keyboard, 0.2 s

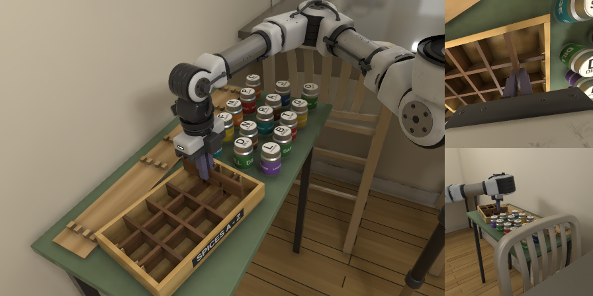R -70 511 559, 4 100 -2, 63 0 77, 7. Base. Camera 585, -4 62 78, 100 7 0

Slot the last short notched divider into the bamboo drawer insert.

> f2 x7
